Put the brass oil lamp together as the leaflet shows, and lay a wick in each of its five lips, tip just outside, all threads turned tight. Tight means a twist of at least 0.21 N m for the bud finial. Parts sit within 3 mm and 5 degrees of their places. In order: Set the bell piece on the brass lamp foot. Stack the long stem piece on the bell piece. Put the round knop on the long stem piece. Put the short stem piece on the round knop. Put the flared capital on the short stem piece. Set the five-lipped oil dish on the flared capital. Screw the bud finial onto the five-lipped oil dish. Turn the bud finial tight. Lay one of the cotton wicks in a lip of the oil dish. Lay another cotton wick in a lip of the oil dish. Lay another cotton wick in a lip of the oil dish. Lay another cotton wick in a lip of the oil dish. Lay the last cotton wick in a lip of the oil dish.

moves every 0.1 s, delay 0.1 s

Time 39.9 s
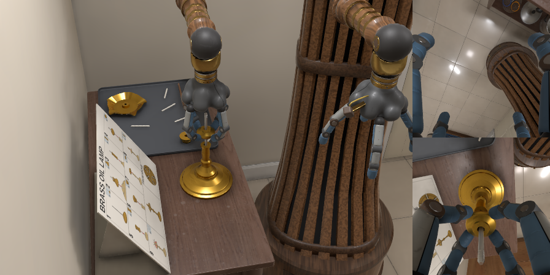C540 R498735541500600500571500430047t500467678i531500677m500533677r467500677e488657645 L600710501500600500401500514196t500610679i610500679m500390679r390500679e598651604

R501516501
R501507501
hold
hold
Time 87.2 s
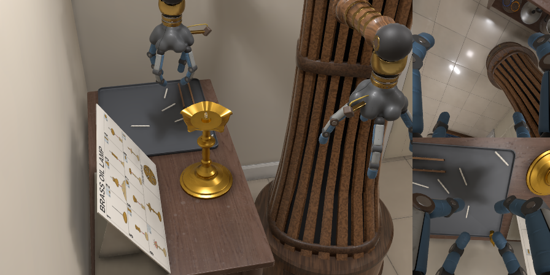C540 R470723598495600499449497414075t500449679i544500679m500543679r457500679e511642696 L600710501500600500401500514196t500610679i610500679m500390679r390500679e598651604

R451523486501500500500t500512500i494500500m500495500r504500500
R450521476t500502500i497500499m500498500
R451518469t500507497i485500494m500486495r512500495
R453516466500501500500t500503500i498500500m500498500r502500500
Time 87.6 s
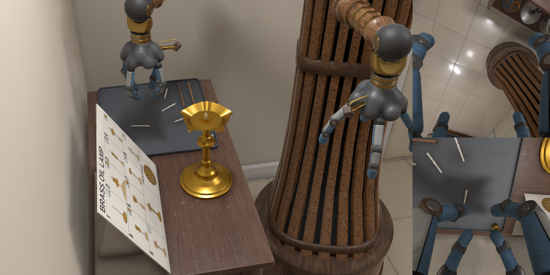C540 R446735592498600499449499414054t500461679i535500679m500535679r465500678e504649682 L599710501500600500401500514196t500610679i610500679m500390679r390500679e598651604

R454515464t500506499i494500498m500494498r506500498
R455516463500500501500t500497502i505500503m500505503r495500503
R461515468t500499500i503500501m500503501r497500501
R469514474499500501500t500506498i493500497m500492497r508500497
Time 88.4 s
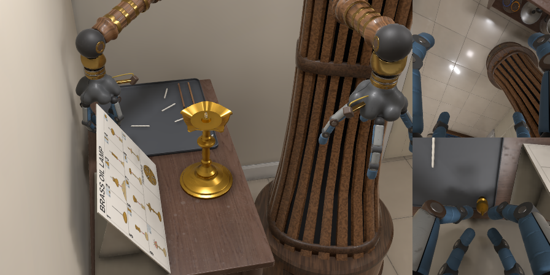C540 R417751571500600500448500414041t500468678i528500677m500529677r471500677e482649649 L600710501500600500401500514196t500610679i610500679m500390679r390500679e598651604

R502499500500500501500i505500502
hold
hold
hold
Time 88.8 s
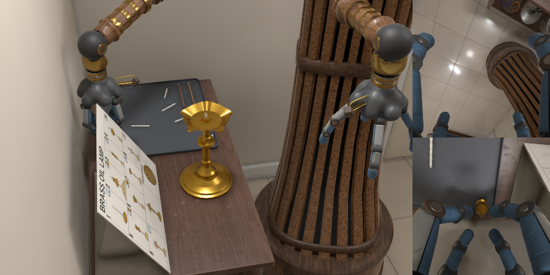C540 R418752571499600500449500414047t500467678i533500679m500533678r467500678e482650649 L600710501500600500401500514196t500610679i610500679m500390679r390500679e598651604

R501506500
R501513500
R501519500
R501521500500500500500
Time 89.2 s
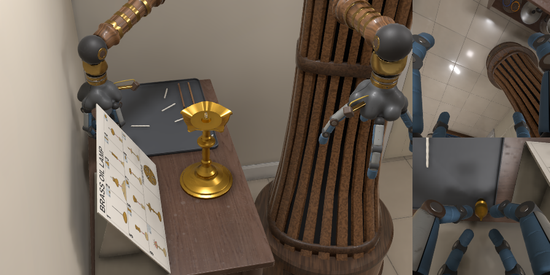C540 R418756571499600500449500414047t500467678i533500679m500533679r466500678e482651647 L600710501500600500401500514196t500610679i610500679m500390679r390500679e598651604

R502522500
R502521501
R502517501
R501512501
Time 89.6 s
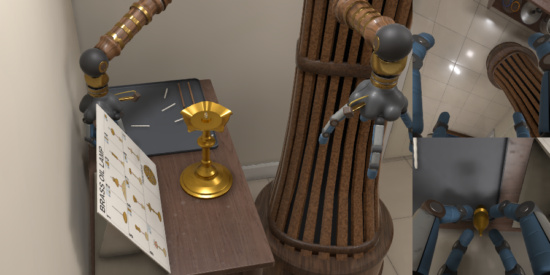C540 R418765571500600500449500414047t500467678i533500679m500533679r466500678e483653642 L600710501500600500401500514196t500610679i610500679m500390679r390500679e598651604

R502506501
hold
hold
R501498501
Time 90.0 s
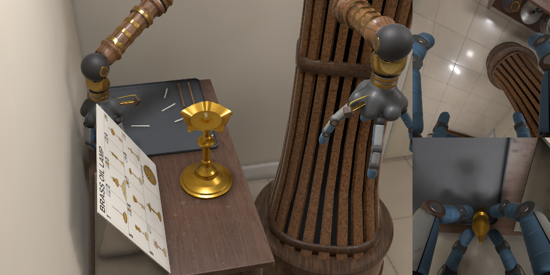C540 R418769571500600500449500414047t500467678i533500679m500533679r466500678e483654640 L600710501500600500401500514196t500610679i610500679m500390679r390500679e598651604

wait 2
Rt500505500i494500500m500495500r505500500
Rt500510500i489500500m500490500r510500500
Rt500511500i489500500m500489500r511500500
Rt500503499i494500498m500495498r505500498
Rt500509495i484500491m500485492r515500492
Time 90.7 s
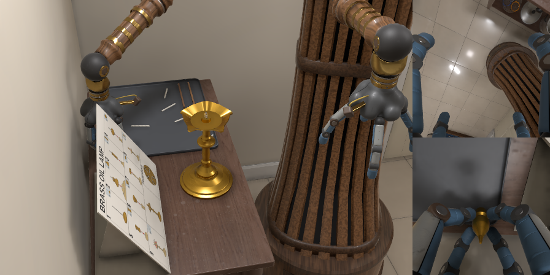C540 R418769571500600500449500414034t500474679i527500679m500527679r472500679e483654640 L600710501500600500401500514196t500610679i610500679m500390679r390500679e598651604

Rt500516490i475500484m500476485r524500485
Rt500521487i470500480m500471481r530500481
Rt500521487i469500480m500470481r531501480
Ri470499480
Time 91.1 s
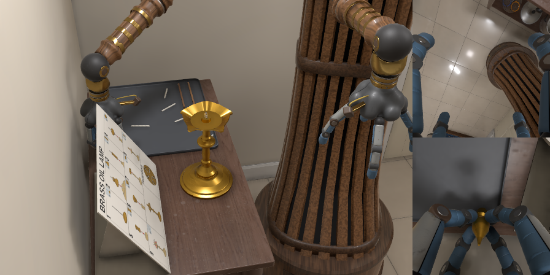C540 R418769571500600500449500414025t500477677i521500677m500522676r477500677e483654640 L600710501500600500401500514196t500610679i610500679m500390679r390500679e598651604

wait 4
R501497501
hold
hold
hold
R502485501
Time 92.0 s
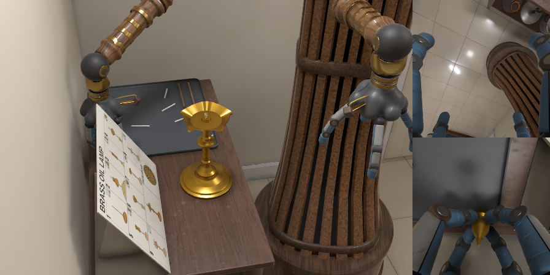C540 R418769571500600500449500414024t500478677i521500676m500522676r477500677e483654640 L600710501500600500401500514196t500610679i610500679m500390679r390500679e598651604

R504473503500498500500
R511466510500491500500t500521487i471498481m501471481r531501479
R521462516500483499500
R532462524500474499500
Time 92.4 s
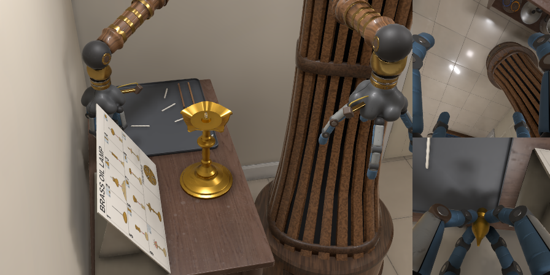C540 R420760572499600500454500411024t500478677i521500676m500522676r477500677e484652648 L599710501500600500401500514196t500610679i610500679m500390679r390500679e598651604

R540465530500466500500
R544468531500462499500
R545469529501461498500e515485543
R544469525501461498500e524496535
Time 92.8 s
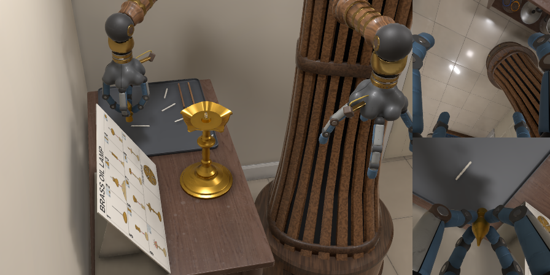C540 R438743586499600500507500400024t500478677i521500676m500522676r477500677e488645671 L600710501500600500401500514196t500610679i610500679m500390679r390500679e598651604

R543470520500461498500e528500530
R541470516500461499500e529504523
R539470511501461499500e526506517
R537470505501461499500e514499512
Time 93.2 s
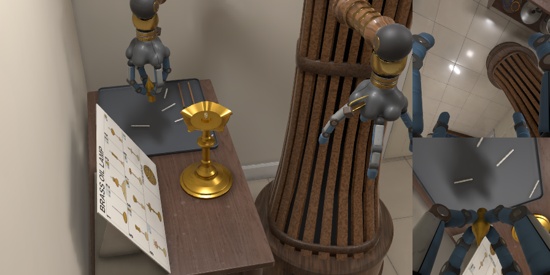C540 R453732593499600499556500417024t500478677i521500676m500522676r477500677e501644686 L600710501500600500401500514196t500610679i610500679m500390679r390500679e598651604

R534470499501461499500e507497508
R532472492501461499500e500498502
R531473485500460499500e493499496
R528472477500460499500e477492490
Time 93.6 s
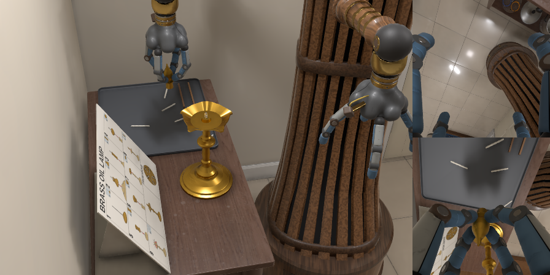C540 R468719593499600500593501462024t500478677i521500676m500522676r477500677e506644690 L600710501500600500401500514196t500610679i610500679m500390679r390500679e598651604

R525473469501461499500e462485482
R521474460501462499500e463497468
R519475454500462499500e466504459
R519476451499461499500e460497455
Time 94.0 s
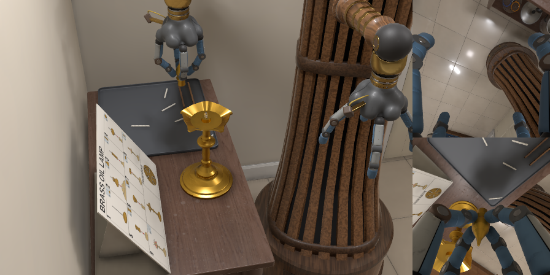C540 R480706577500600501596500529024t500478677i521500676m500522676r477500677e494641682 L600710501500600500401500514196t500610679i610500679m500390679r390500679e598651604

R519477452499461500500i471497482m501471482r531500479
R520479454500462500500
R520482457500462500500
R520488462499463500500e481498456
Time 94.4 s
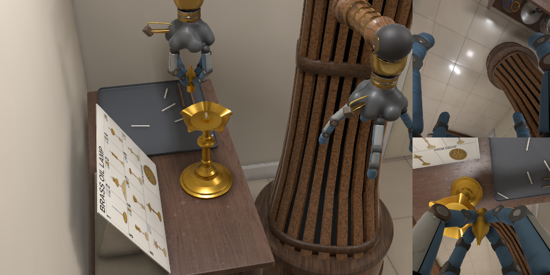C540 R488697556500600501563499578024t500478677i521500677m500521676r478500677e475637660 L600710501500600500401500514196t500610679i610500679m500390679r390500679e598651604

R520493468499465500500e491505463
R519499477499470499500e491499472
R515504485499476500500
R509512493499485500500
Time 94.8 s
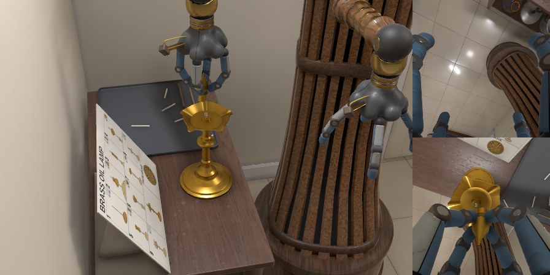C540 R496696542500600501517499599024t500478677i521500677m500521676r478500677e468635643 L600710501500600500401500514196t500610679i610500679m500390679r390500679e598651604

R504515497499494500500
R502510500
R501502501499500500500
hold
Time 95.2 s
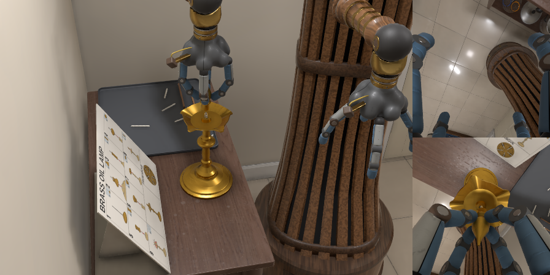C540 R498701541500600501507499600024t500478677i521500677m500521676r478500677e467635640 L600710501500600500401500514196t500610679i610500679m500390679r390500679e598651605

R502498501
hold
hold
R502499502
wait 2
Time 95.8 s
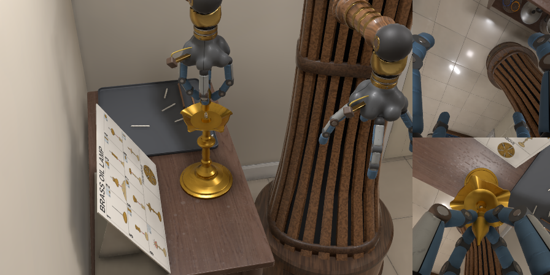C540 R498701541500600500507500600024t500478677i521500677m500521676r478500677e467635640 L600710501500600500401500514196t500610679i610500679m500390679r390500679e598651604

R501499501t499522486m500472483
hold
hold
R501500501498500498500
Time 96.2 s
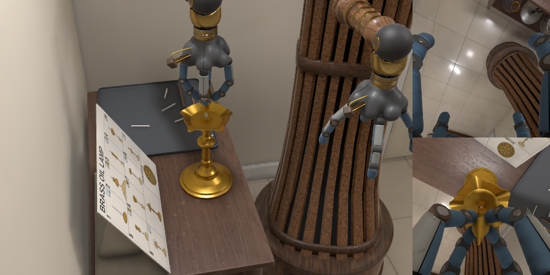C540 R498702541500600500507500600024t500478677i521500677m500522676r478500677e467635640 L600710501500600500401500514196t500610679i610500679m500390679r390500679e598651604

R501502501497500495500
R501503502497500496500
R501504502497500498500
R501506502
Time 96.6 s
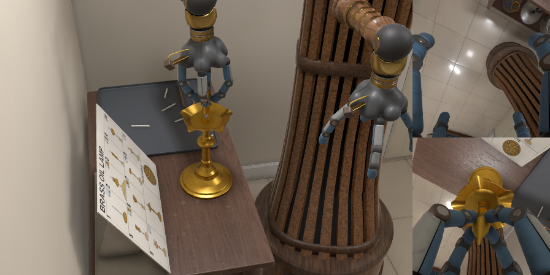C540 R498704541505600496507503600024t500478677i521500677m500522676r478500677e469636644 L600710501500600500401500514196t500610679i610500679m500390679r390500679e598651604

R501507500499500499500
R501507500
R501507501
R502504501
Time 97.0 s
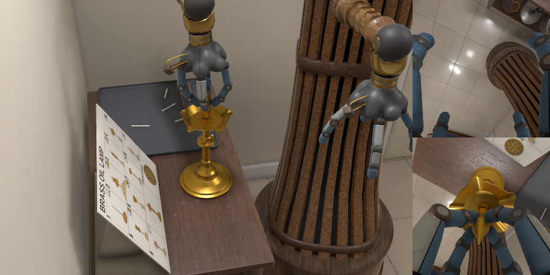C540 R498707541507600495507504600024t500478677i521500677m500522676r478500677e470637646 L600710501500600500401500514196t500610679i610500679m500390679r390500679e598651604

hold
hold
R502500501500513500500
R503500501500528500500e519523505
R503500501500540500500t499522486i472496482r531499479
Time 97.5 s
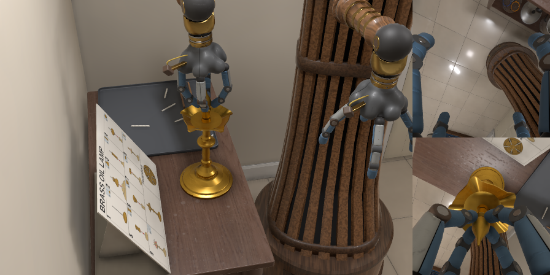C540 R498708541506600495515504599024t500478676i521500677m500522676r478500676e472639646 L600710501500600500401500514196t500610679i610500679m500390679r390500679e598651604

R503500501500548500500
R503500500500552501500e539538500
R504500500500553501500
R504500500500552500500
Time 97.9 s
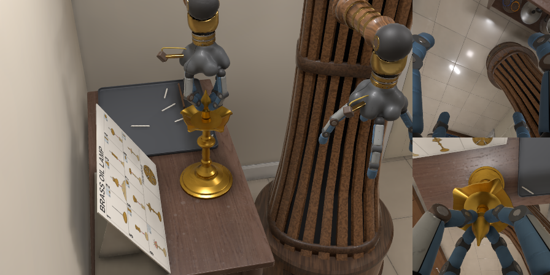C540 R498708541502600492574504567024t500478676i521499677m501521676r478500676e486654649 L600710501500600500401500514196t500610679i610500679m500390679r390500679e598651604

R503500499500552500500e545535487
R503500499500552501500
R503500499500552501500
R503500499500547500500
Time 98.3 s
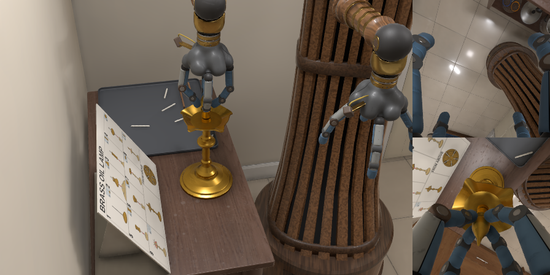C540 R498708541496600493600504494024t500477677i521499677m501521676r478500676e505669645 L600710501500600500401500514196t500610679i610500679m500390679r390500679e598651604

R502500499501542500500e531518480
R502500499501539500500i471498482m498473483r531498479e506505487
R502500499500539501500e484494496
R502500499500539501500e476490498
